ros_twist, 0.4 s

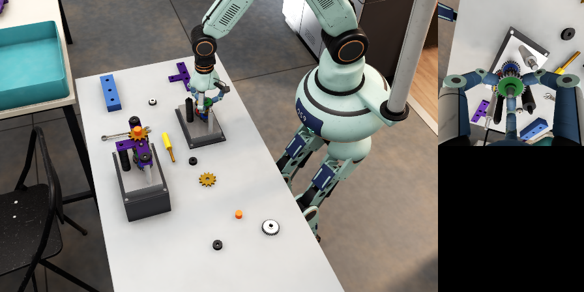R 392 -145 115, -1 0 -100, 98 -19 -1, 41, tips 0 -30 132, 25 13 132, -24 14 132. Base. Camera 899 843 1147, -33 -58 -75, -87 49 1

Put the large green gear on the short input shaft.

twist: {linear: {x: 0.000, y: 0.000, z: -0.013}, angular: {x: 0.00, y: 0.00, z: 0.00}}
gripper: {position: 0.046}
thumb: {thumb_x: 0.000, thumb_y: -0.021, thumb_z: 0.007}
index: {index_x: 0.027, index_y: 0.014, index_z: 0.011}
middle: {middle_x: -0.027, middle_y: 0.014, middle_z: 0.009}
cmd_vel: {linear: {x: 0.000, y: 0.000}, angular: {z: 0.000}}
